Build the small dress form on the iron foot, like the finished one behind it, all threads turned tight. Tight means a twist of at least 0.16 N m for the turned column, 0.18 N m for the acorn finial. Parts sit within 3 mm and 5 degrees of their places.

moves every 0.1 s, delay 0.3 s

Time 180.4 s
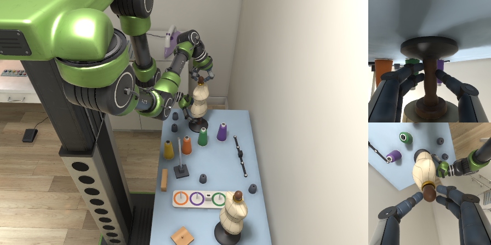C547 R521715520496596527405488528025t500478644i512522646m488520646e477675430 L521787521557545432580489559019t500519645i512481645m488485646e462696495

R502498501502448499500t500503500i500496500m500496500
R501498501502467499500t500504500i500501500
R500499499501486499500t500504500m500501500
R500499498501502500500t500503499i500495499m500497499
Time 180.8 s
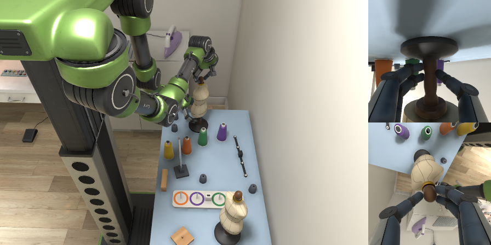C547 R521716520477596516414488450022t500479645i512519646m488518646e482676426 L521787521557545432580489559019t500519645i512481645m488485646e462696496

R499499497500523500500t500509496i500488496m500490496
R498499496500543500500t500512494i500485495m500487495
R497499496500560500500t500512495
R497498496500570499500t500514494i500487495m500487495
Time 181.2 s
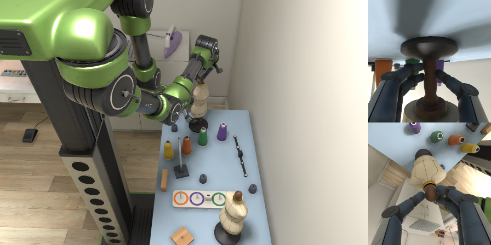C547 R522715521475596512429490431019t500483645i512520647m488517647e483675426 L521787521557545432580489559019t500519645i512481645m488485646e462696495

R497498496500576499500t500516493i500486495m500486495
R496498497500578498500t500518492i500484494m500485494
R496498498500575498500
R497498499500569498500
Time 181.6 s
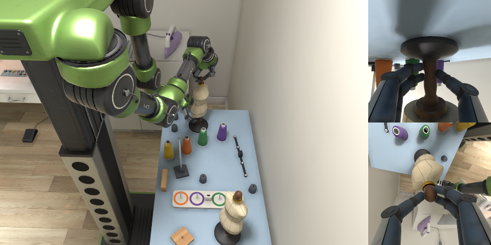C547 R521715520485596523402488484016t500483644i512517646m488515646e478677427 L521787521557545432580489559019t500519645i512481645m488485646e462696495

R498498499500553498500
R498498499500535498500t500514494i500488496m500489496
R498497498500518499500t500505498i500496499m500496499
Rt500499500i500501500m500501500
